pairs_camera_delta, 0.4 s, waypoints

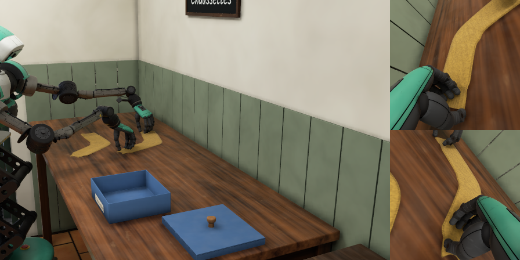R -341 81 2125, 0 96 27, 67 -20 72, 26, tips 15 26 124, 21 67 125, 4 67 125, -12 68 122, -28 70 109. L -281 2 2414, -1 96 28, -78 -18 60, 26, tips 15 -26 124, 21 -67 125, 4 -67 125, -12 -68 122, -28 -70 109. Base. Camera 661, 1 -96 -27

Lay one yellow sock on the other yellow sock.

R: position x=+0 y=+4 z=+1 rotation rx=-0.1 ry=-0.5 rz=-0.2 grip=-9 thumb thumb_x=+0 thumb_y=+5 thumb_z=+0 index index_x=+0 index_y=-3 index_z=+0 middle middle_x=+0 middle_y=-5 middle_z=+0 ring ring_x=+0 ring_y=-5 ring_z=+0 little little_x=+0 little_y=-5 little_z=+0 | L: position x=+0 y=+4 z=+2 rotation rx=-0.3 ry=+0.1 rz=+0.0 grip=-9 thumb thumb_x=+0 thumb_y=-5 thumb_z=+0 index index_x=+0 index_y=+5 index_z=+1 middle middle_x=+0 middle_y=+5 middle_z=+0 ring ring_x=+0 ring_y=+5 ring_z=+0 little little_x=+0 little_y=+5 little_z=+0 | base forward=+0 left=+0 turn_left=+0.0
